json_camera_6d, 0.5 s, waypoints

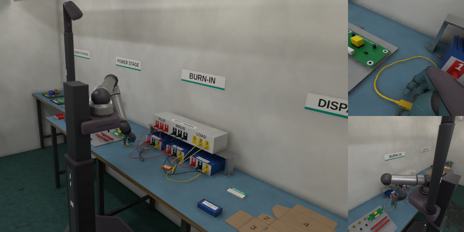R -374 211 2178, -35 80 48, 60 -20 77, 15, tips 15 26 124, 15 68 125, 6 43 74, -10 40 65, -22 39 59. Base. Camera 887, 5 -95 -29
{"arm": {"position": [-0.374, 0.211, 2.178], "rotation": [-0.717, -0.562, 0.412, 0.602, -0.200, 0.773], "gripper": 0.015, "thumb": [0.015, 0.026, 0.124], "index": [0.015, 0.068, 0.125], "middle": [0.006, 0.043, 0.074], "ring": [-0.010, 0.040, 0.065], "little": [-0.022, 0.039, 0.059]}, "base": [0.000, 0.000, 0.000]}

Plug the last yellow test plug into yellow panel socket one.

{"arm": {"position": [-0.375, 0.176, 2.170], "rotation": [-0.437, -0.641, 0.631, 0.861, -0.097, 0.499], "gripper": 0.015, "thumb": [0.015, 0.026, 0.124], "index": [0.015, 0.068, 0.125], "middle": [0.006, 0.044, 0.074], "ring": [-0.010, 0.040, 0.065], "little": [-0.022, 0.040, 0.059]}, "base": [0.000, 0.000, 0.000]}
